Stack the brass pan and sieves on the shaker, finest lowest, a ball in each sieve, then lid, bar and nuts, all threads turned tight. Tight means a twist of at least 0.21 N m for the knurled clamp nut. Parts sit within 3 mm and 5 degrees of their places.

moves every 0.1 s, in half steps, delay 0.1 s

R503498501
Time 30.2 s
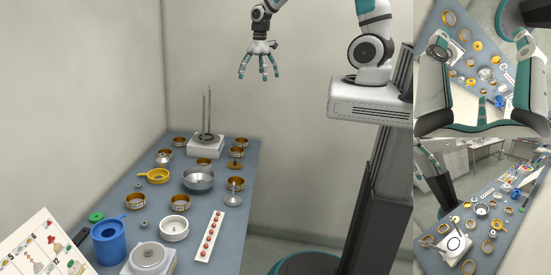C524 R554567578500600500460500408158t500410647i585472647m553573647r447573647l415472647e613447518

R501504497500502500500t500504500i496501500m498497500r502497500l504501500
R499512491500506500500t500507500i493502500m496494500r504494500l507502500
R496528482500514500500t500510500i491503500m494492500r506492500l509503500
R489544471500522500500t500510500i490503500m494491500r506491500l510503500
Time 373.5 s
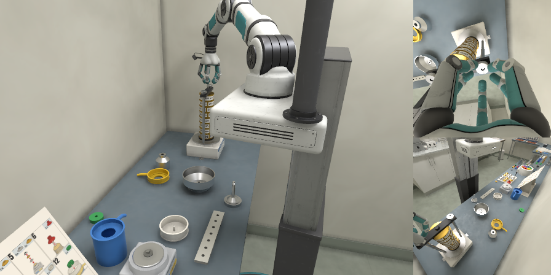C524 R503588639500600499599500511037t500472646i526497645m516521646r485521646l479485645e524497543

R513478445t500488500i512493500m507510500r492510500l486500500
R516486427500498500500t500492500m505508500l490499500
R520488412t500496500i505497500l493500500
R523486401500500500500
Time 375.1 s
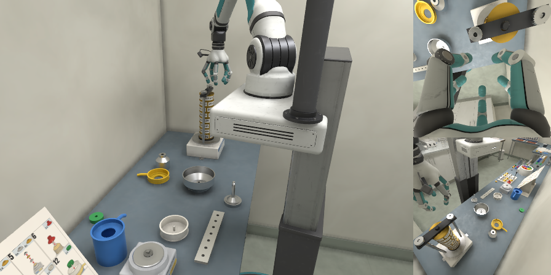C524 R511580603500600499599500512069t500457646i540487646m525535646r475535647l459487646e529463519

hold
hold
hold
hold
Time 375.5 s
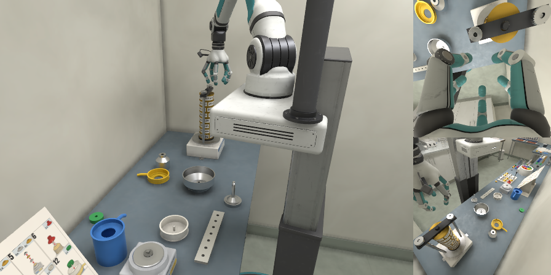C524 R511580603500600499599500512069t500457646i540487646m525535646r475535647l459487646e529463519

done
